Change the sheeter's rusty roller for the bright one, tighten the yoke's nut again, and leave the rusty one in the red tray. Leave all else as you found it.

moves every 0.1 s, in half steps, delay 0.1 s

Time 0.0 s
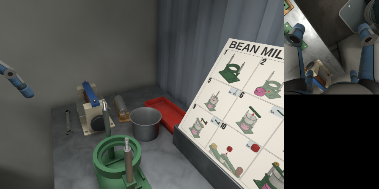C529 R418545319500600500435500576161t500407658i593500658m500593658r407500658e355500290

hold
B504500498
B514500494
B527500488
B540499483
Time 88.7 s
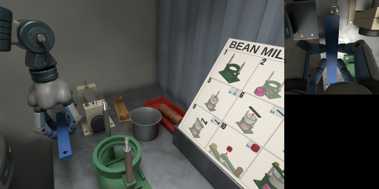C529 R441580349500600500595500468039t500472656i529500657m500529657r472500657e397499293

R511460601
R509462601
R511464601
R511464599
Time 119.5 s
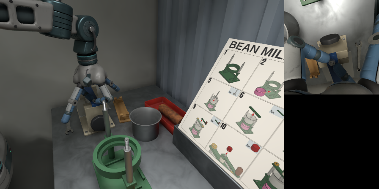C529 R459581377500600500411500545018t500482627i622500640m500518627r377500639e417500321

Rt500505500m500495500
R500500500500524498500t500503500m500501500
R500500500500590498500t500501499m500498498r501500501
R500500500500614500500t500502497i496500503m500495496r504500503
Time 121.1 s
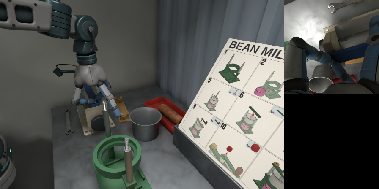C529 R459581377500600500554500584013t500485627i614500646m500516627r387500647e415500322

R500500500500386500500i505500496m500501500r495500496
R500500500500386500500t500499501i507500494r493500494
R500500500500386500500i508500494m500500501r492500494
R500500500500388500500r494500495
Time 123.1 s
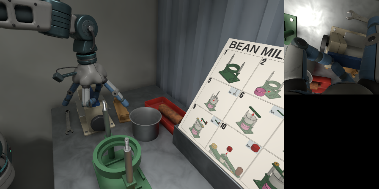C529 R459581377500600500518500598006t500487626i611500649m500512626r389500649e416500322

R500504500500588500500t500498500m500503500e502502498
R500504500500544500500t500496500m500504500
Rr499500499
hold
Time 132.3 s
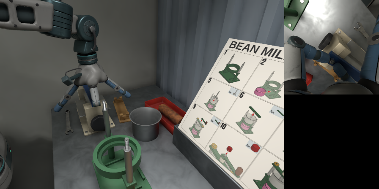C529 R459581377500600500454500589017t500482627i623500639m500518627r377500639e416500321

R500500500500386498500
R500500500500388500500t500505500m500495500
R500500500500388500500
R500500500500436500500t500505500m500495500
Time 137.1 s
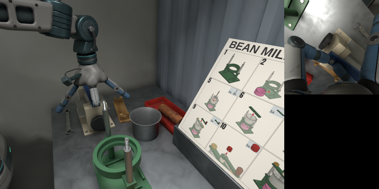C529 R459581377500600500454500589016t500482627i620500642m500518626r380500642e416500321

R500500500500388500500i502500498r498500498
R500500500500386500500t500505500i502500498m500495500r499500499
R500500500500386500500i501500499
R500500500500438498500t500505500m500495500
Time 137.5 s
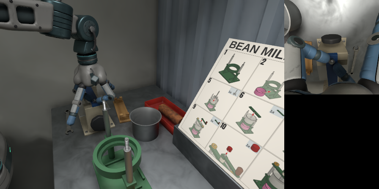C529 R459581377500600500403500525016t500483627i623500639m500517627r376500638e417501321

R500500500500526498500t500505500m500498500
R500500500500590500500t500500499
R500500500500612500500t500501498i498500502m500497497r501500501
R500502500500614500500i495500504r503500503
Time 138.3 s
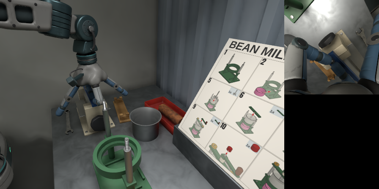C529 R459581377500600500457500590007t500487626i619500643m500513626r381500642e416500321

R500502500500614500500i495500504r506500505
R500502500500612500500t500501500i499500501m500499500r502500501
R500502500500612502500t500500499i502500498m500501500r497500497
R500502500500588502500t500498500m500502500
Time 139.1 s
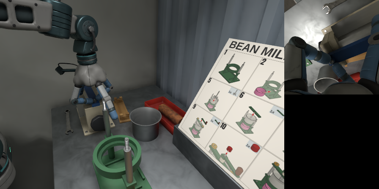C529 R459581377500600500572500570014t500484627i616500644m500517626r382500643e416500322

R500498500t500499501i505500497r495500496
R500488500i505500496m500501501r495500496
R500478500i504500497
R500466500r498500498
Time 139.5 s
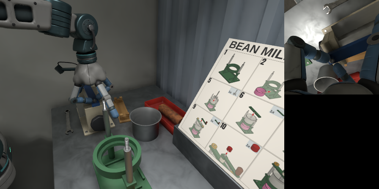C529 R459580377500600500571500570017t500482627i622500640m500518627r378500639e415500321

R500458500i502500498
R500458502
R500468502
R500484500
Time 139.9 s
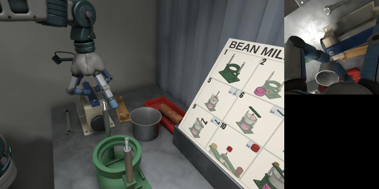C529 R459571377500600500571500570017t500482627i624500638m500518627r376500638e414499321

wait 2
R500500500
hold
Rt500497504i499500501m500503504r501500501
Rt500483520i492500507m500517520r508500507
Rt500460531i481500514m500544532r519500514
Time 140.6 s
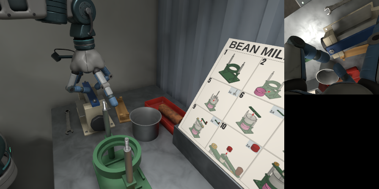C529 R459570377500600500571500570018t500481628i624500638m500519628r376500638e414499321

Rt500436524i474500516m500562526r526500516
Rt500445510i477500513m500556512r523500513
hold
Rt500487497i493500503m500519497
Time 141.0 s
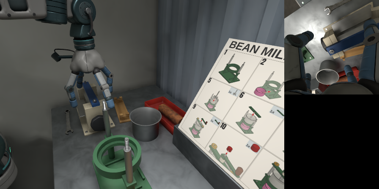C529 R459570377500600500571500570136t500420660i600500654m500575660r400500654e414499321

hold
Rt500497499
R498500502500496500500t500511500i488500500m500489499r513500500
R491498503500490500500t500512500i488500500m500489500
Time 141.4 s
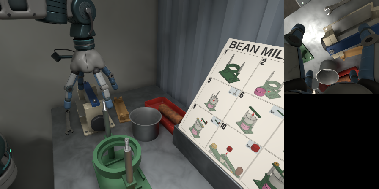C529 R459570377500600500571500570161t500407657i593500657m500593658r406500657e414499321

R485498504500478500500t500511500i489500500m500489500r512500500
R479498505500466498500t500510500i489500500m500490500r511500500
R475498506501460496500t500511500i489500500m500489500r512500500
R475498506501456494500t500511500i489500500m500490500r511500500
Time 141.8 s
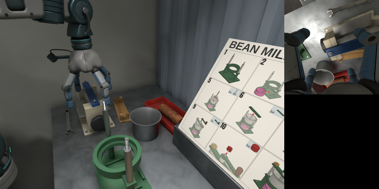C529 R456570378501600500559500580140t500421658i580500658m500580658r421500658e413499320

R475500506501456494500t500510500i489500500m500490500r511500500
R473500506501456494500t500511500i489500500m500490500r511500500
R473500506501456494500t500511500i489500500m500490500r512500500
R473500506501456492500t500511500i489500500m500490500r511500500
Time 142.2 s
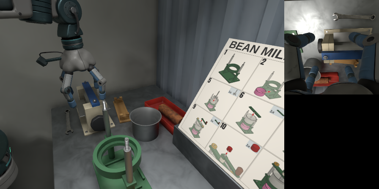C529 R451570379505600502531497595113t500435658i566500658m500567658r434500658e410499317

R473500506499456492500t500511500i489500500m500489500r512500500
R473500506499456492500t500512500i488500500m500489500r512500500
R475500506497456491500t500512500i488500500m500488500r512500500
R475500504497458491500t500513500i488500500m500488500r512500500
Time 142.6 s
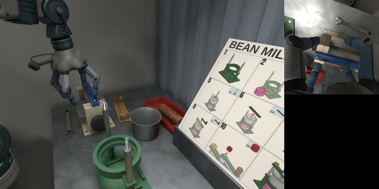C529 R445570381510599504498496600086t500450658i553500658m500555658r448500658e408499313

R473500506497458491500t500513499i487500499m500487499r513500499
R473500506497456491500t500513499i487500499m500487499r513500499
R473500506495456491500t500506500i487500500m500487500r513500500
R473500506495456491500t500505500i490500500m500488500r505500500
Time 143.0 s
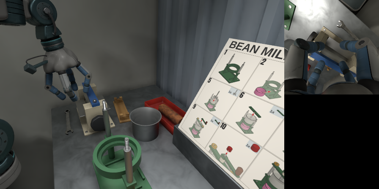C529 R440570382515599506466499594055t500466657i538500657m500540658r463500657e408499310

R473502506496458489500t500503500i495500500m500495500r504500500
R475504504494458489500t500501500i499500500m500498500r501500500
R475506506493458491500t500503499i495500498m500495498r507500498
R475508506493456491500t500501500i498500500m500497500r502500500
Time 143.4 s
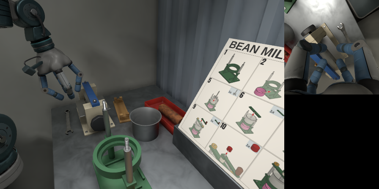C529 R434570383520598508438506579041t500471657i530500657m500531658r470500657e409499309

R475508506494456489500t500503499i495500498m500495498r504500498
R475508506492458489500t500506498i491500497m500491497r508500497
R475512506491462491500t500500501i501500501m500500501r499500501e501496506
R477516505493466491500t500498501
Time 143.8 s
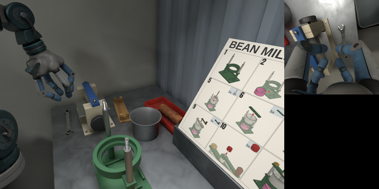C529 R429572384524596510418515555032t500474656i525500656m500525656r475500656e411500309

R477520503495476493500m500505502
R475526506498488498500
R475534506
R477542503
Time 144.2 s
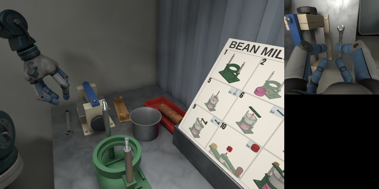C529 R424576386527596511410521538036t500472657i527500657m500528658r473500657e411499311

R483548504
R489548504
R494542501
R498536500
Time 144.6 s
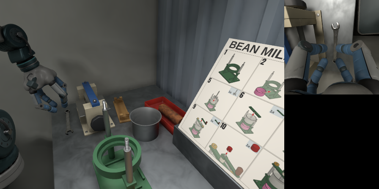C529 R420586386527596511410521538037t500472657i528500658m500528658r472500657e411499314

R500530500
R500524500
R500516498
hold
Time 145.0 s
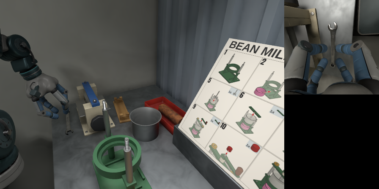C529 R420593386527596511410521538037t500472657i528500658m500528658r472500657e410499316

hold
hold
R506510501t500502500i496500499m500496499r503500499
R512522500502498502500t500505498i492500497m500492497r508500497
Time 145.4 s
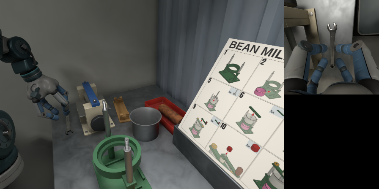C529 R420594386527596512410520538037t500472657i528500658m500528658r472500657e410499316

R514534500501498504500t500501499i497500499m500497499r503500499
R512540500501498506500t500499501i502500501m500501501r499500501
R508538503501498504500
R506530503503498505500t500499501
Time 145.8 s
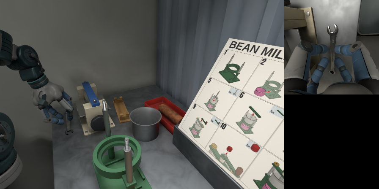C529 R423601387524596512409518537032t500474657i524500657m500525657r476500657e409499319

R504522503503500505500
R504516501503500505500
R504516503503498505500m500501500
R504520501501498504500t500505500i499500502m500496501r505500500
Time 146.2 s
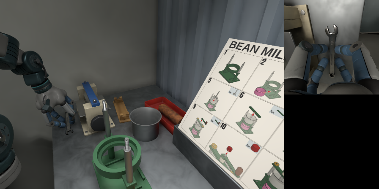C529 R423605387520597515408514537032t500474658i523500656m500525657r474500657e409499320

R504520501m500497501
Rt500505500i500500502r505500500
R506516499500502498500t500505500i501500503m500499502r505500500
Rt500505500i501500503m500499502r505500500
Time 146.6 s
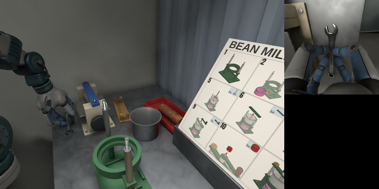C529 R423605387518597515407511536021t500479658i517500655m500519655r479500657e409499320

Rt500505500i501500503r505500500
Rt500505500i501500503m500500502r505500500
R504514499t500506500i501500503m500499502r505500500
Rt500506500i501500503r503500500
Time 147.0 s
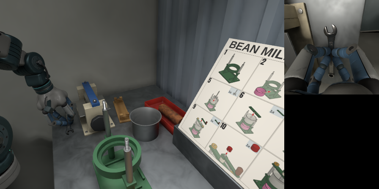C529 R423605387518597516408511537012t500484658i514500655m500515656r484500658e409499320

Rt500507499i500500502m500499502r500500499
Rt500508498i499500502m500503501
Rt500509498i498500502
Rt500505497i502500501m500501500r502500499
Rt500508495i497500498m500495498r507500497
Rt500512494i492500496m500489496r511500495
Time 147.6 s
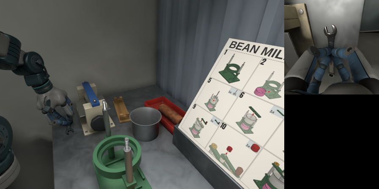C529 R423605387519597516408512537011t500486660i513500656m500515657r485500657e409499320

Rt500514493i488500494m500487494r514500493
hold
Rr514500493
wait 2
R502514498
R501512496
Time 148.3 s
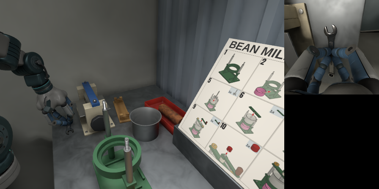C529 R423605387519597516408511537009t500486659i513500656m500514657r485500657e409499320

R495512491
R490512488
R486512486e492502499
R486512486e490502498
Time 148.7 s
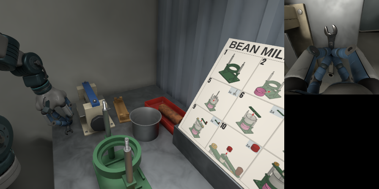C529 R422605387519597517408512537008t500486659i513500656m500513656r492500654e409499319

R486512484e492502499
R488512486e494502499
R490512488
R491512491i490500495r506500497
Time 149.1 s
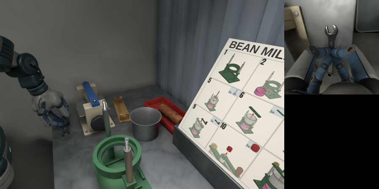C529 R420605385520597516408512538007t500486659i512500656m500512656r492500654e407499317

R495512493t500507495i496500497m500496497r500500499
Rt500495498i507500500m500507500r489500502
Rt500487499i515500501m500515501r481500503
Rt500486499i517500503m500516502r480500504
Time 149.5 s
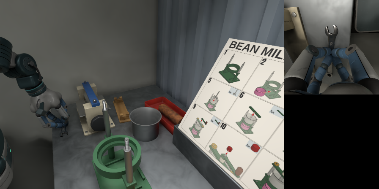C529 R419605384519597516408512537009t500485658i513500655m500513655r491500653e407499316

Rt500487500i518500504m500516503r481500504
Rt500496500i518500505m500516504r488500503
Ri519500506m500516505r497500501
R498508498t500502500i520500506m500516505r502500500
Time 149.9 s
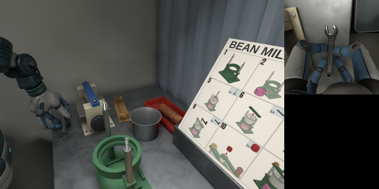C529 R419605384519597516408512537032t500470657i519500653m500521654r470500658e407499316

R498502498495498503500i520500507m500515505
R500494498491498507500i521500507m500515505
R500488498490500511500i518500506
R502480500490500511500m500503502r501500500
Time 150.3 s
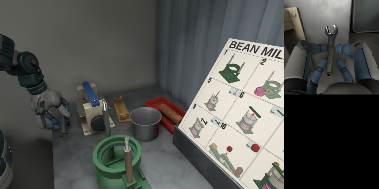C529 R419604384516598513407510536043t500472657i530500657m500534658r471500658e407499316

R504472501493500509500i507500502m500493499
R503468505493500509500i492500499m500490498
R503468505490500511500i487500497
R505468505490500511500
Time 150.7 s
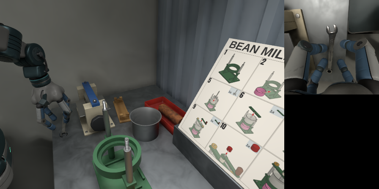C529 R419599384509599507407505536042t500472657i541500661m500533659r472500658e408499316

R505474505492500511500i493500498
R504482503493500509500
R502490500495500505500
hold
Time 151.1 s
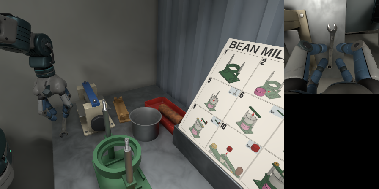C529 R420593384501600501407501536038t500472657i529500658m500529658r472500658e409499318

R500500500
hold
hold
R503510492500504500500t500502500i496500499m500496499r504500499
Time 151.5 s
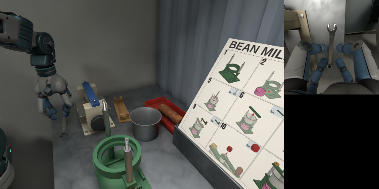C529 R420593384500600500407500536038t500472657i529500658m500529658r472500658e409499319

R508522485500510500500t500505498i491500497m500491497r509500497
R511534483500510500500t500501500i496500499m500496499r503500499
R508542487500508500500i501500501m500501501r498500501
R503542492
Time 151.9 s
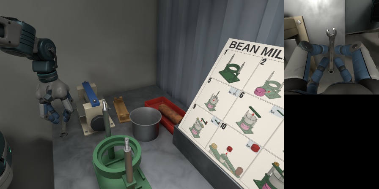C529 R422598382500600500409500541029t500475657i523500656m500523656r477500656e409499319

R500536498m500503501
R500526500i501500500
R500518500
R500514500
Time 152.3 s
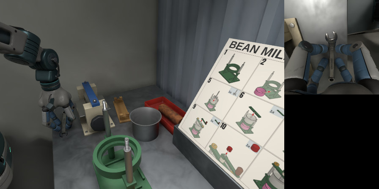C529 R422605381500600500409500542034t500474657i526500658m500526658r474500658e410500322

R500514500
Rt500504500i496500500m500496500r505500500
hold
Rt500504500m500496500
